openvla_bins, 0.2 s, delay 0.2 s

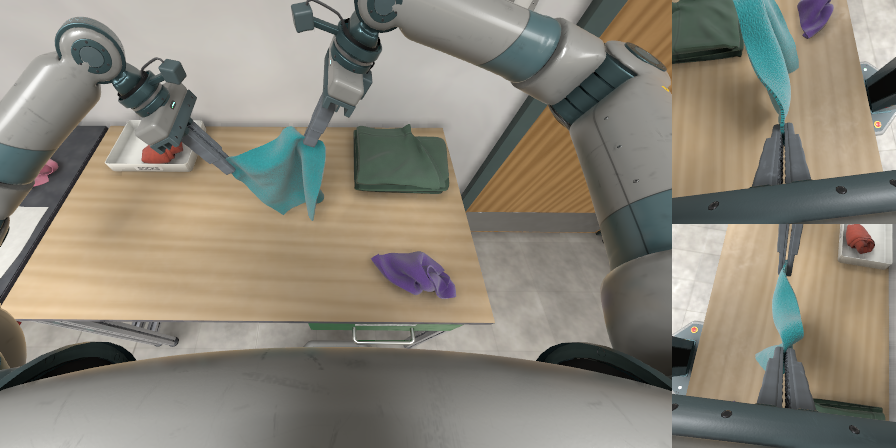R -49 -171 538, -42 45 79, 1 -87 50, 4. L -232 -125 586, 42 46 78, 3 86 -52, 4. Base. Head 0 60. Camera 1510, 0 -50 -87

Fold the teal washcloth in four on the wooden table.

123 130 132 128 126 127 0 122 122 124 129 117 136 12 128 128 128 128 128
